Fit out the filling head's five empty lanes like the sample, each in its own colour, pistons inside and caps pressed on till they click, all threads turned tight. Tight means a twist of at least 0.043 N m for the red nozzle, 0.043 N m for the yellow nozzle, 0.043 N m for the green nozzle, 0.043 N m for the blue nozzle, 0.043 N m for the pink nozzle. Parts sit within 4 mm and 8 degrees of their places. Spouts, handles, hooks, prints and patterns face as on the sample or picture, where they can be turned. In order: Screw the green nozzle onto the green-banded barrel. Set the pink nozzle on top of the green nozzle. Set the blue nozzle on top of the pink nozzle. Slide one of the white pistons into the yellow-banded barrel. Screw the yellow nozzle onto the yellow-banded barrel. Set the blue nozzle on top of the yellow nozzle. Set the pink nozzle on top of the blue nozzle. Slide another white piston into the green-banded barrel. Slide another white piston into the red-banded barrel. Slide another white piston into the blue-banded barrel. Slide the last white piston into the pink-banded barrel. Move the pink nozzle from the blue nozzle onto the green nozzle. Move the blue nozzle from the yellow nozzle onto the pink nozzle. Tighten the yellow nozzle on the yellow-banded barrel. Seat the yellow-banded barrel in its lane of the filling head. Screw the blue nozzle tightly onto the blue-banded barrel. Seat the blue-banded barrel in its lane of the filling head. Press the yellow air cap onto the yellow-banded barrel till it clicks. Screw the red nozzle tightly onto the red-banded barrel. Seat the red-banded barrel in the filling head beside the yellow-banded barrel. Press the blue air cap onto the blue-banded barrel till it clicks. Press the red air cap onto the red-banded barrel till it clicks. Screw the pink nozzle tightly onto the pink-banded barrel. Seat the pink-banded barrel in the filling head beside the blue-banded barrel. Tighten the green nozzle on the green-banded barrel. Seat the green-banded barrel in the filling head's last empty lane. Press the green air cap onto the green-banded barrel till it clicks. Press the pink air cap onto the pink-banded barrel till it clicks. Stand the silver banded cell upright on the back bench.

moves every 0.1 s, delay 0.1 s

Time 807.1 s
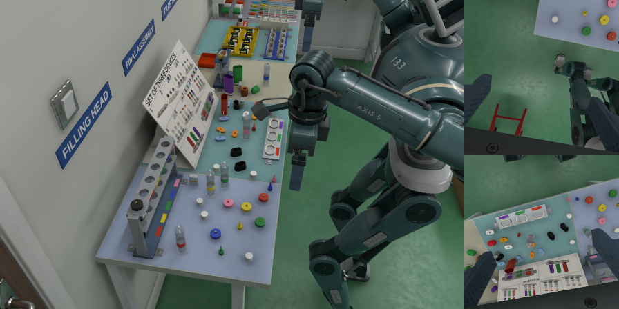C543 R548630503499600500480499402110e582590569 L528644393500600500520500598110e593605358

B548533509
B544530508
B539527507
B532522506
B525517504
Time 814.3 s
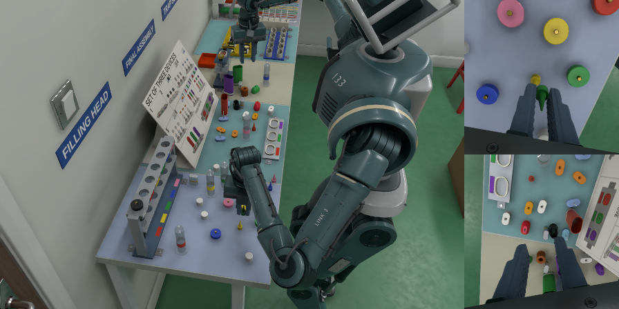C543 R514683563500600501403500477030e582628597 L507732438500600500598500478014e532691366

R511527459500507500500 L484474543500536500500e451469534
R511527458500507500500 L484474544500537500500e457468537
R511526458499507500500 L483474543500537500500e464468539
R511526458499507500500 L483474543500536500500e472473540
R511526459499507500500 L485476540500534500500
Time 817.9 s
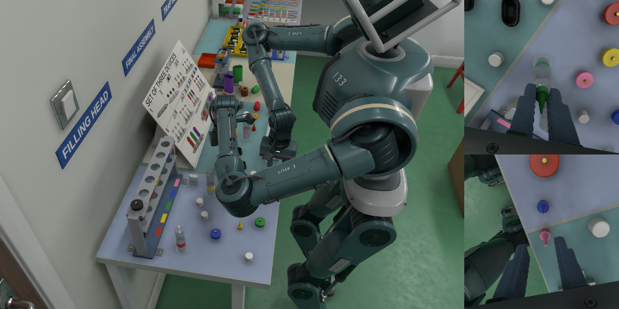C543 R535735481500600500403500525030e520651548 L494721476499600500526500403015e502672402

L500503500499511500500
L500503500499523500500
L500502500500537500500
L500502500500546499500
L501503500499550499500
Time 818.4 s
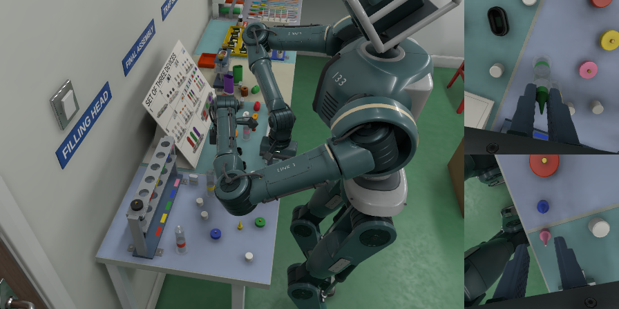C543 R535735481500600500403500525030e520651548 L494721476499600500493500400014e501670402

L501503499499551500500
L501503499499552500500
L501503499499550500500
L500503499499541499500
L500503499499531499516
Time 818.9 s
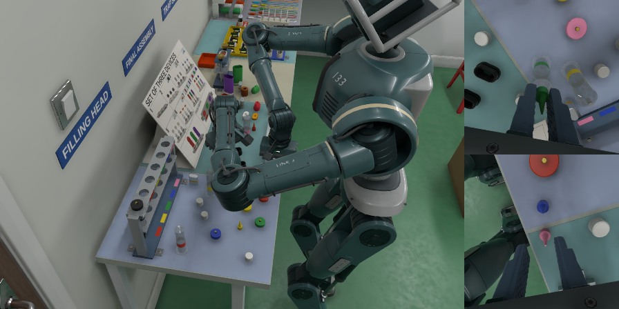C543 R535735481500600500403500525030e520651548 L494721477499600501415500447014e499664401

L500503499499518500500
hold
L500499500
hold
hold
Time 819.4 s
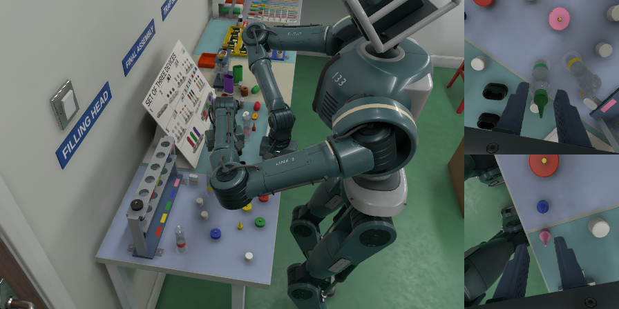C543 R535735481500600500403500525030e520651548 L494722476500600501403500474030e499663401

hold
R498509501
R497517502
R498518502
R499516501
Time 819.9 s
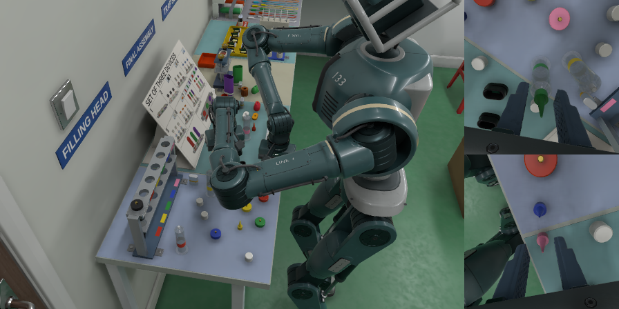C543 R534740481500600500403500525030e520654548 L494722476500600501404500474030e499663401

R500515501e500507497
R500513501500501501481
R500508500
R500502499500500500500
R500500500
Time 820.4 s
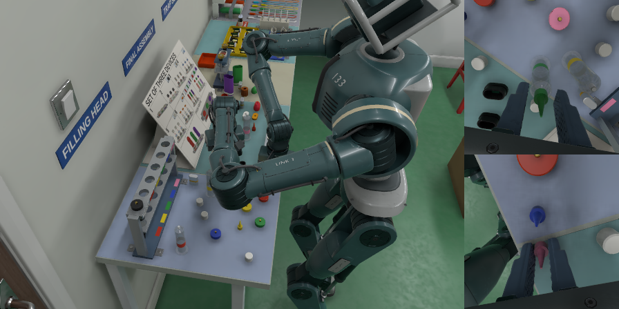C543 R534747482499600500403499526015e521658547 L494722476500600501404500474030e499664401

hold
hold
R500500500500500500496
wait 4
L500486500
L500473498
L499468489500497500500
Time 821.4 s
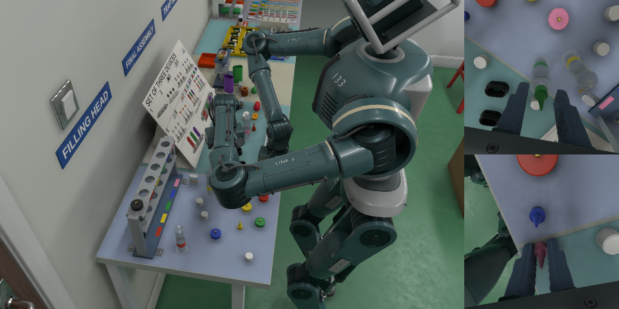C543 R534746482500600500403500526014e521658547 L494718476500600501403500474030e499663401

R500498500 L496470477500493500500
R498488499500501500500 L493475464500489500500
R495478499499504500500 L491479455500486499500
R486473499497513500500 L491480451500485499500
R476471498495523500500 L491480451499485500500
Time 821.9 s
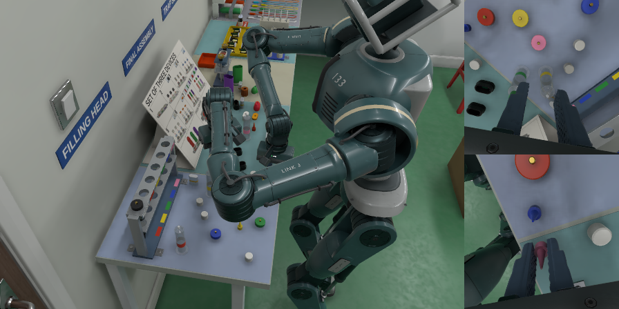C543 R532740481499600499405500531014e521655548 L490703459500600501410501456030e500656386

R469469497494529499500 L491481451499485500500e517486459
R466469497494531499500 L491481451500485499500e520487461
R465469496493532498500 L491481451500485499500e522489464
R465469496493532497500 L491481452500486500500e524489466
R466469497493532496500 L491480452499486500500e525489468
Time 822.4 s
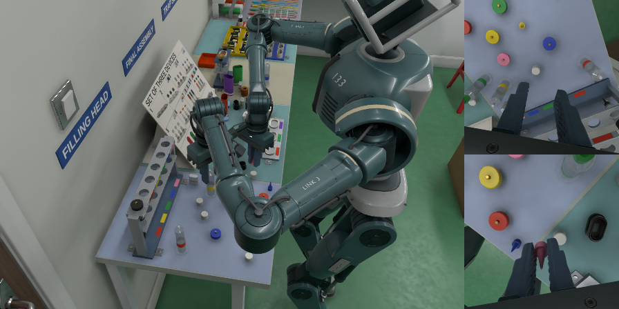C543 R515722480498599487437509577014e524648558 L485692431500600501426501432030e510649363

R465468497492532496500 L491480451499485500500e525490472
R466470496492530496500 L490480451500485500500e526490474
R469472497493528495500 L490481451500485500500e524490479
R476478497495522495500 L490480451499485499500e523491481
R484485498497515497500 L490480451499485499500
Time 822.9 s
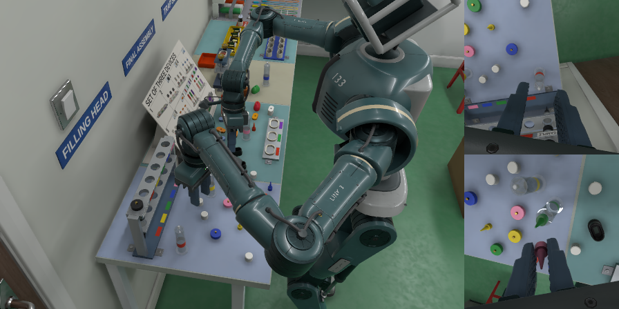C543 R497706478496597475489525596014e526643562 L479681404500600500448500414030e524643348

R492493499498507499500 L491481451500485500500
R497498500499502500500 L491481453500486501500
L492484461499488500500
L494488471499491500500
L496494484500495500500
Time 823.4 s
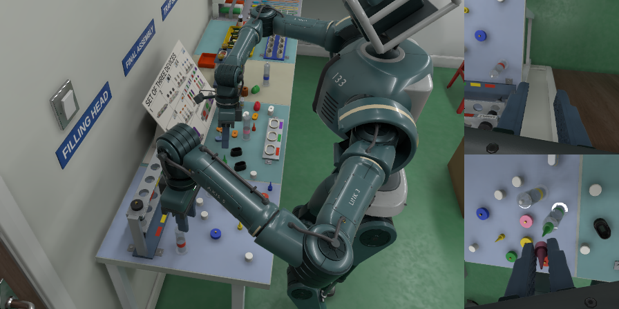C543 R494703478495596473499527596014e526642562 L474671380500600500472500404030e533640341

L499498495
hold
hold
hold
hold
R500509496
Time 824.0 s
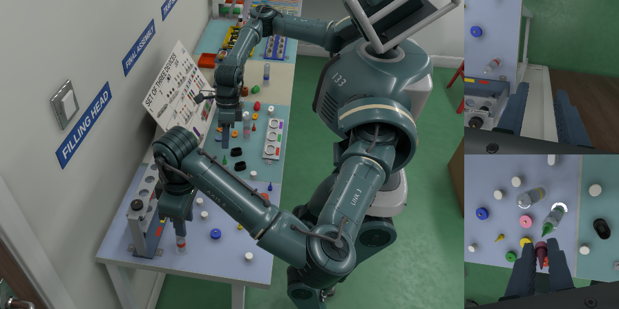C543 R494703478495596473499527596014e526642562 L473670377500600500475500403030e534640341

R499517493
R499517495
R499512498
R500511500
R500510500
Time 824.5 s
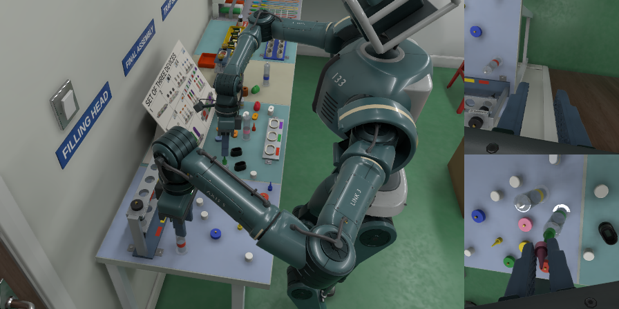C543 R493710476495596473499527596014e525646559 L473670377500600500474500403030e534640341

hold
R500501500500500500518
R500500500
hold
hold
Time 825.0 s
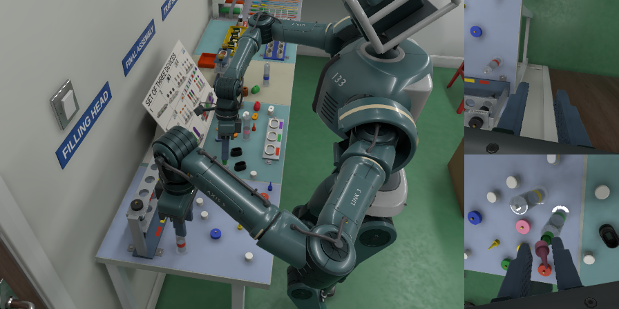C543 R493712476495596473499527596032e525647559 L473670377500600500474500403030e534640341

hold
hold
hold
hold
hold
R501490504e501492503
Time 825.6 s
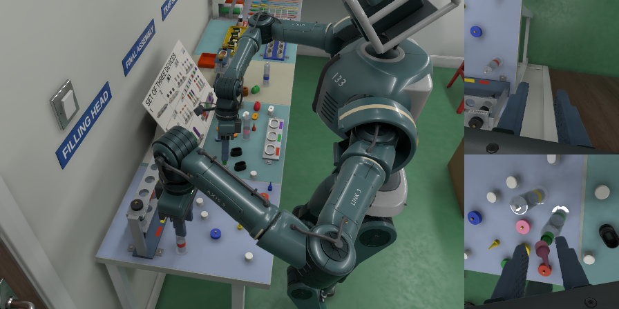C543 R493712476495596473499527596032e525647559 L473670377500600500474500403030e534640341

R502480508500500500497e503486507
R505479509501497500500 L500500500
R511486507503494501500
R521505501505488502500
R530524495507482503500
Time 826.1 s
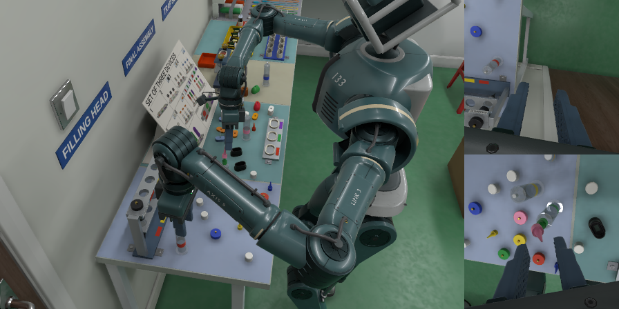C543 R497705479495597475492524597029e526642562 L473670377500600500474500403030e534640341

R535532492508480503500
R535532492508479502500
R536532493508479502500
R536532493508479501500e490510476
R535531492507479500500
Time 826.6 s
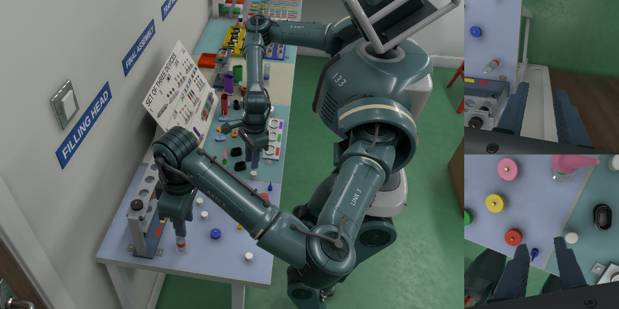C543 R516722475498599489455509589029e522647554 L473670377500600500474500403030e534640341

R533530492507479500500
R528525494506483500500
R520518496504488500500
R510509498502494499500
R503503499
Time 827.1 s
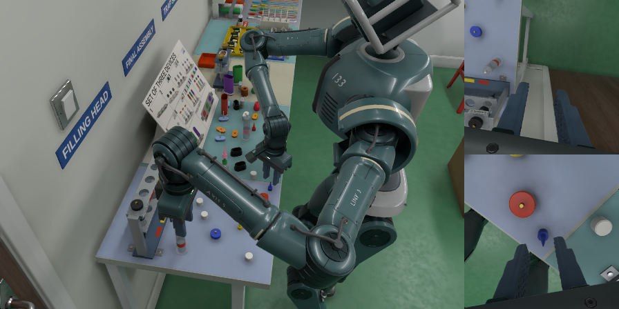C543 R531736472500600500429500571029e518654541 L473670377500600500474500403030e534640341

R500500500500500500500
hold
R500501501
R499508502
R498515502
R498517502
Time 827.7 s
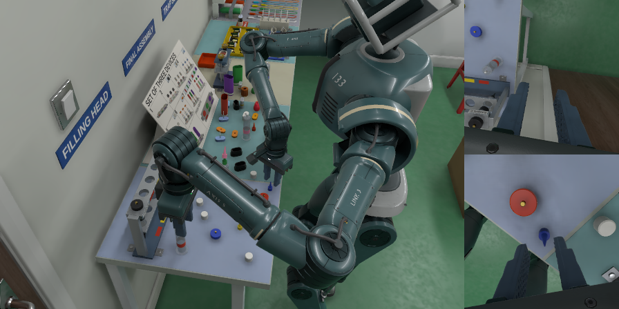C543 R531737472500600500429500570029e518655541 L473670377500600500474500403030e534640341

R499515501
R500514500
R500513500500500500481
R500508500
hold
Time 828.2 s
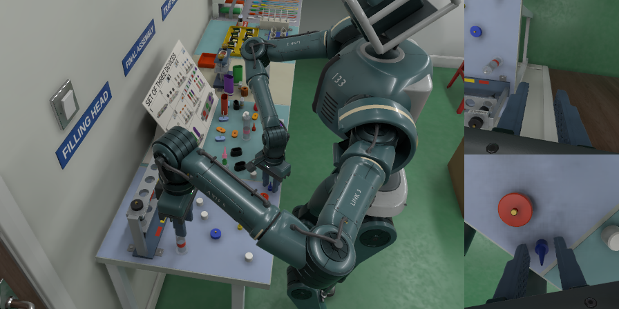C543 R530746472500600500429500571029e519660540 L473670377500600500474500403030e534640341

hold
hold
hold
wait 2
R499489501499501501500 L507511505500500500507
R496477502497502501500e498482510 L514523510
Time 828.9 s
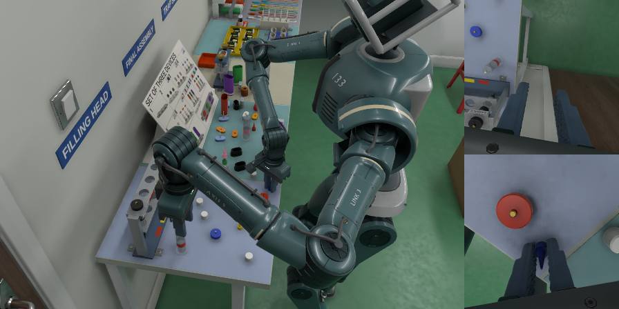C543 R530746472500600500429500571014e519661540 L474671377500600500475500403030e534640341

R487470504493508500500e502479523 L519532514
R478467506488514500500 L522537517
R473466509485517500500 L523539519
R471466509483518500500 L524539519
R470466509483518498500 L524540518
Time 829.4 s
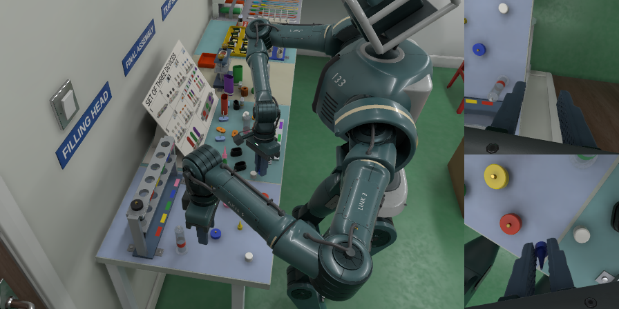C543 R520728476497598480446515583014e523652555 L485690386500600500474500403037e541643337

R470466509483517497500 L523539518
R469465510482517496500 L523539518
R470465510482517495500 L523539518
R471465509482517494500 L523539518
R472467509483515493500e518497518 L523539518
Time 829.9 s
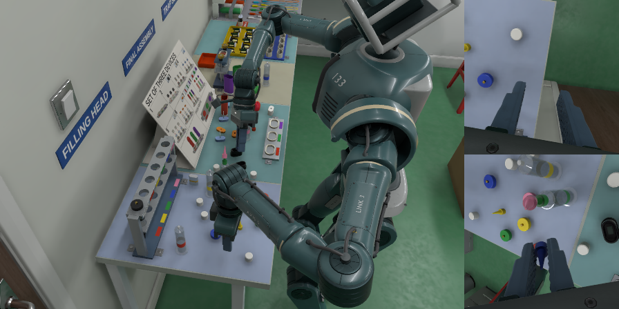C543 R502706482491585448481550584014e539648578 L500714397500600500474500403037e543647337

R476472508486512494500 L523539518e493511504
R483480505489508495500 L522537518e490511506
R492490502494504497500 L518531515
R497497501 L514523511
L508512505
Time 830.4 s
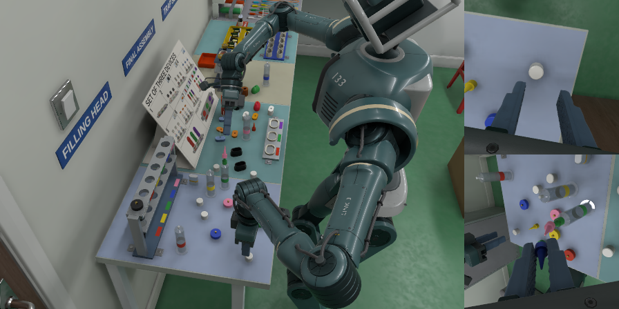C543 R495697484489575435496565576014e543648581 L510732405500600500474500403037e540653339

L502503501
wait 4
R501501500
hold
hold
hold
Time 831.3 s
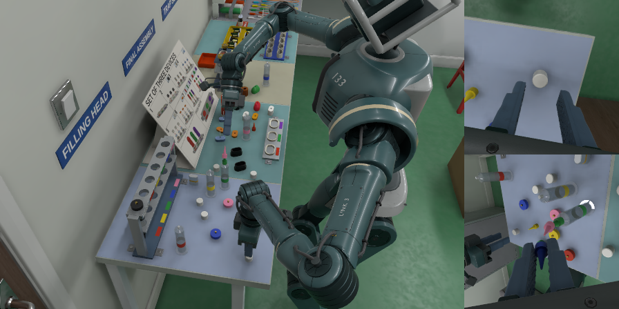C543 R495697484489576435495564576014e543648581 L512733406500600500474500403037e539654340

R499508493
R498516486499500500500
R498517487
R499512492
R500510495
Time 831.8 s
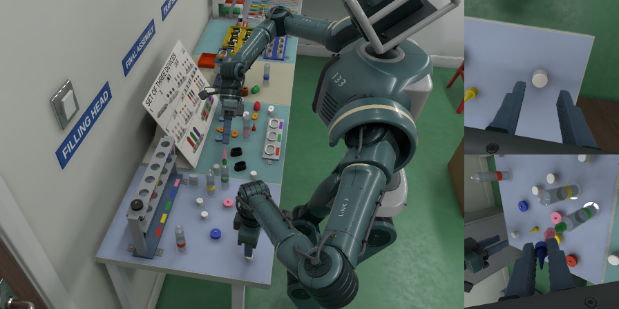C543 R494703480489575435496565576014e541651578 L512733405500600500474500403037e539654340

R499509496
R499506497
R500502499500500500518
hold
hold
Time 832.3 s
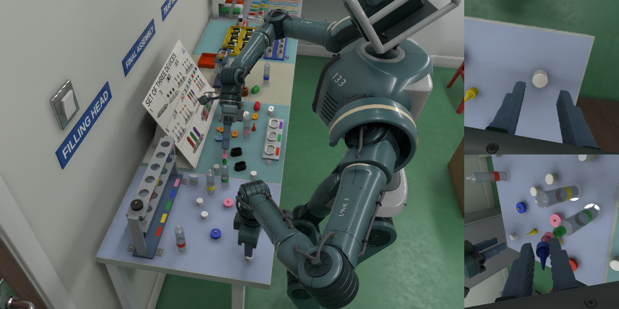C543 R494706478489575435496565576023e539652577 L512733406500600500474500403037e539654340

hold
hold
R500500500
hold
hold
L499510501
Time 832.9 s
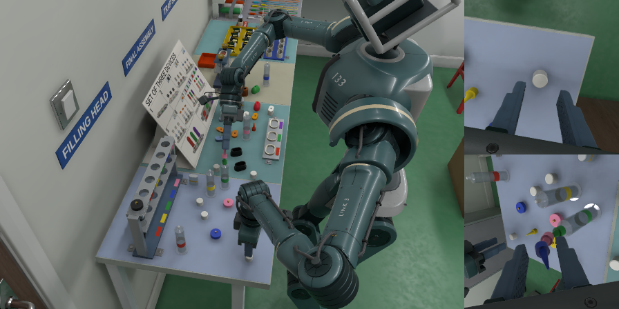C543 R494706478489575435496565576032e539652577 L512733406500600500474500403037e539654340

L498519501500499500500
L498520501
L498517501
L500516501
L500513500500500501476
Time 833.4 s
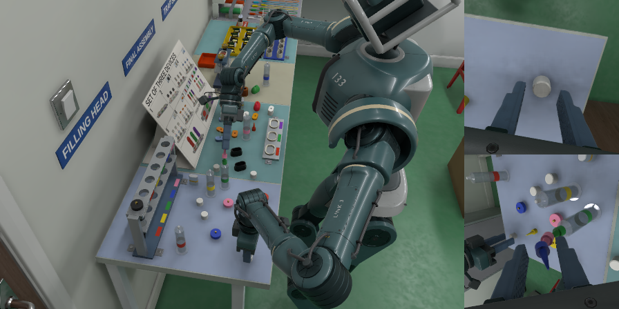C543 R494706478489575435496565576032e539652577 L511742406500600500475500403037e537658342

L500508500
hold
hold
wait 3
L500500500500500500490
hold
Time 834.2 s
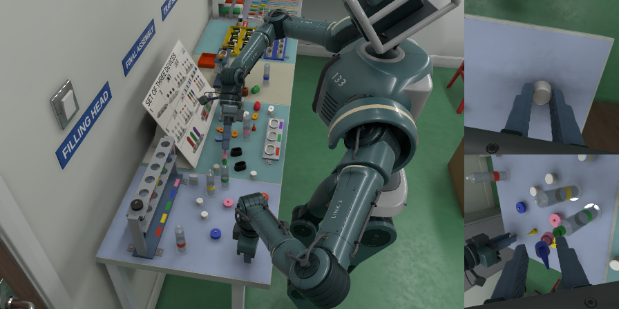C543 R494706478489575435496565576032e539652577 L511745406500600500475500403021e537659342

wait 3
R501492509 L499487499
R502483517 L497474497
R501477515502500500500 L491466492
R497476507507500499500 L484462487
R490475491515500498500 L480460483
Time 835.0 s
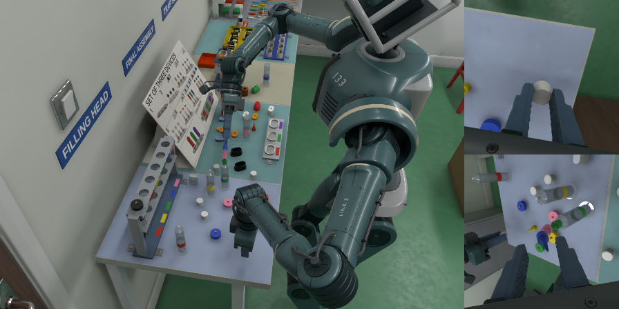C543 R494699484489577437496563577032e542649580 L508733404499600500475500403021e539655340

R484479476521500497508 L479460482
R482499471526500496500 L478460482
R484522473527500496500 L478460482
R486536478525500496500e468491432 L478459482
R489542483523500497500e477502437 L478459482
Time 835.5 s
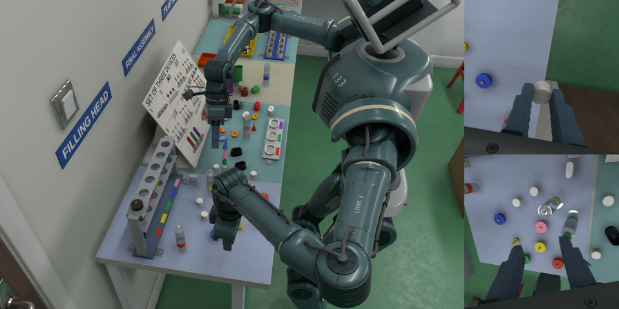C543 R486699472496597475499525597040e523636556 L496710394500600500475500403021e543647337

R491536487518500498500e485509447 L478460483
R494527490513500498500 L478459483
R497515495507500499500 L478459483
L478459483e489493504
L478459483e487493505
